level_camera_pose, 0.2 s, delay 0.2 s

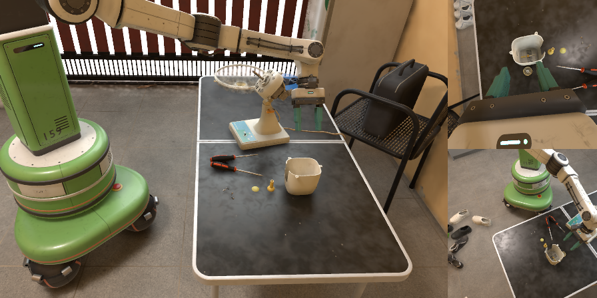R 291 599 911, 5 83 -56, -100 0 -10, 56. Camera 1294, 2 61 79, 100 -3 0
R573650478505583444400500490056

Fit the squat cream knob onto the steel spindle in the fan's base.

R573659478
